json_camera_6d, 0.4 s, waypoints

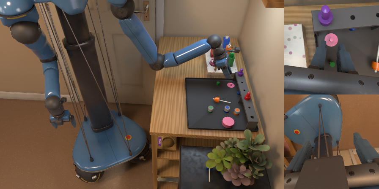R -439 175 1375, 1 59 81, -100 5 -3, 94. L 484 -114 1349, 50 71 49, -36 69 -63, 26. Base. Camera 1821, -5 -69 -72
{"right": {"position": [-0.439, 0.175, 1.375], "rotation": [0.061, 0.808, -0.585, -0.998, 0.055, -0.028], "gripper": 0.094}, "left": {"position": [0.484, -0.114, 1.349], "rotation": [0.785, -0.140, -0.604, -0.362, 0.686, -0.631], "gripper": 0.026}, "base": [0.000, 0.000, 0.000]}

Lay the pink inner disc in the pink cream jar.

{"right": {"position": [-0.439, 0.175, 1.375], "rotation": [0.060, 0.808, -0.586, -0.998, 0.054, -0.028], "gripper": 0.094}, "left": {"position": [0.511, -0.073, 1.375], "rotation": [0.784, -0.139, -0.605, -0.363, 0.687, -0.630], "gripper": 0.026}, "base": [0.000, 0.000, 0.000]}
